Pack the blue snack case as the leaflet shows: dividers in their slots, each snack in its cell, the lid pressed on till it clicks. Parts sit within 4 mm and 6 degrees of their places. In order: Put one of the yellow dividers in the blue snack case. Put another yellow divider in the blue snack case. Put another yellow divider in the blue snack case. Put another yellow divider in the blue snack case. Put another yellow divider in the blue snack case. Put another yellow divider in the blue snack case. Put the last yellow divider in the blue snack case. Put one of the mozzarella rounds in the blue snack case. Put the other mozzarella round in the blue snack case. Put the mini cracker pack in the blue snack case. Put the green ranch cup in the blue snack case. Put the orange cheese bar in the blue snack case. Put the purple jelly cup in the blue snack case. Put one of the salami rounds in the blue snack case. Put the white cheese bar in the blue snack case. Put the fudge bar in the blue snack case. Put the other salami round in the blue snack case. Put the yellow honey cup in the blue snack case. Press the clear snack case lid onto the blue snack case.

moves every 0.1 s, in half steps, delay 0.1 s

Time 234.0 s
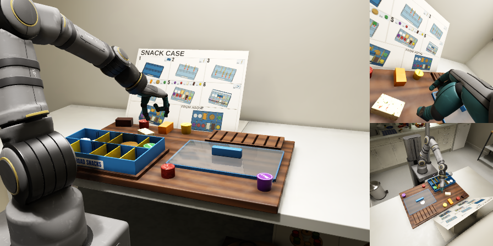C518 R480572504501597523596492527026t512512604i512566605m506536562e422503419

R506504553511544503500
R506506553511544503500
R507508551513544505500
R507510551513544505500
R506514550513544505500e504556562
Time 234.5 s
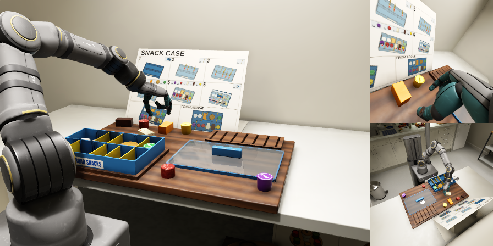C518 R481573514506595529600494497026t512512604i512566605m506536562e417512430

R504522545511544506500
R505532534511544506500
R504536524510538505500
R503526511507526502500
R501512504
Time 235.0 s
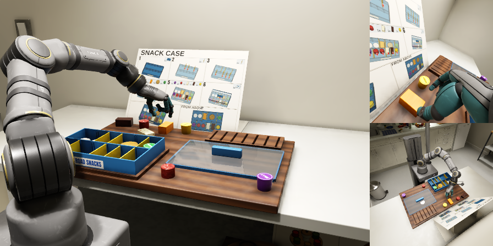C518 R482579523514593534593500464026t512512604i512566605m506536562e418525444

hold
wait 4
R503500497
hold
hold
hold
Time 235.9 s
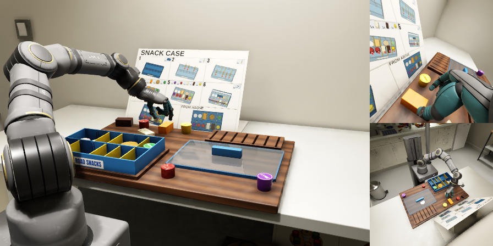C518 R482580523515593534592500461026t512512604i512566605m506536562e418526444

R500514500
R501530499t500503500i500497500
R501540499t500505500i500495500
R501540499i500495500
R501528499t500504500i500494500
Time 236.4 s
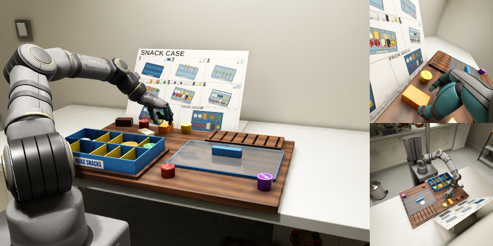C518 R482585523515593534592500461021t513516604i512562606m506536562e417528445

Rt500504500i500494500
Rt500504500i500494500
Rt500504500i500494500
Rt500502500i500496499
Rt500506499i501492498m500500499
Rt501511498i502489497m500500497
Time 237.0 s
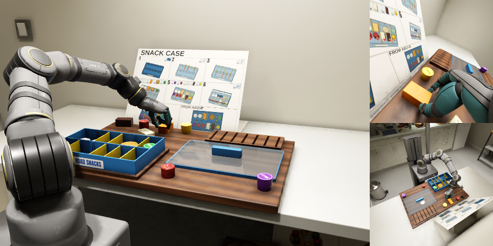C518 R482587523515593535592500461016t513518605i512557606m506536562e417529445

Rt501511497
Rt501513497i502488497m500500497
Rm500500497
R501482499t500511498
R501454499m500500497
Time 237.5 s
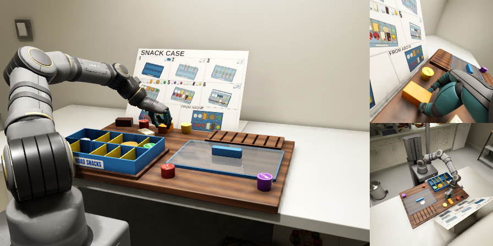C518 R482587523515593534592500461014t513520604i513556605m506537558e417529445

R496424496496498501500e513468485
R488406487489498505500
R471408469481498509500t501512497m500500498
R451426448474498511500
R430450429471498511500
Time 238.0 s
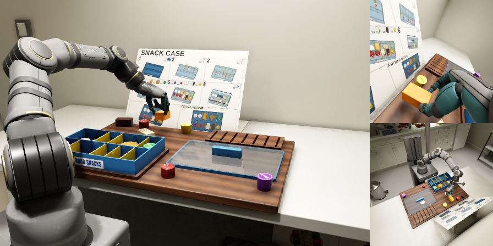C518 R480573521513595530592500461014t512519605i513556605m506537555e419523442

R416472417469498513500t502511498m500501499
R410488411469500513500e472458444
R409496407467500515500e476462443
R409498407467500512500e480464444
R411500408467498512500
